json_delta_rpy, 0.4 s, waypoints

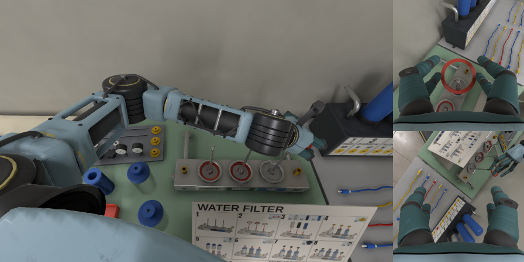R 375 -436 1254, 12 47 -88, 34 81 48, 112, tips 19 -66 131, 19 66 131, -19 66 131, -19 -66 131. L 490 -114 1097, 65 -48 -59, -59 -81 0, 66, tips 19 41 131, 19 -41 131, -19 -41 131, -19 42 131. Base. Head 25 54. Camera 119 28 1501, 53 25 -81, 42 -91 0

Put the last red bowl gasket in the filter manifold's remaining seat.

{"right": {"position": {"x": -0.1, "y": 0.0, "z": 0.0}, "rotation": {"roll": -0.1, "pitch": 0.0, "yaw": 0.0}, "middle": {"middle_x": 0.0, "middle_y": -0.1, "middle_z": 0.0}}, "left": {"position": {"x": -1.3, "y": 4.3, "z": -135.8}, "thumb": {"thumb_x": 0.0, "thumb_y": 0.2, "thumb_z": 0.0}, "index": {"index_x": 0.0, "index_y": -0.3, "index_z": 0.0}, "middle": {"middle_x": 0.0, "middle_y": 11.5, "middle_z": -0.8}, "ring": {"ring_x": 0.0, "ring_y": -14.0, "ring_z": 0.0}}}
